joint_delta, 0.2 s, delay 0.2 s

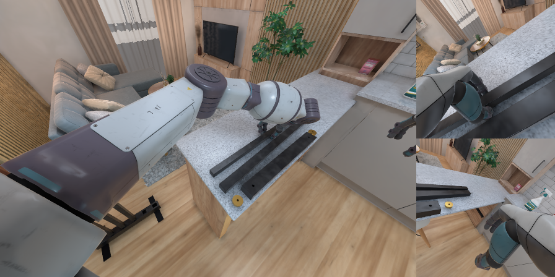R joints 90 70 -57 88 70 -62 17, 801 -549 1000, 0 0 -100, 100 0 0, 75, tips 22 10 153, 30 105 155, 6 106 155. L joints 114 -1 -109 61 -114 92 -56, 857 -97 847, -1 0 -100, -53 -85 1, 27, tips 22 -34 153, 30 -81 155, 6 -81 154. Torso joints 438. Base. Head 20 46. Camera 210 28 1394, 65 24 -72, 34 -94 0

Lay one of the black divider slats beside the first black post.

R501499500499500500499499t500501500i500500500m500500500 L498500499498499499499509t500506499i500494500m500493500 B500500500
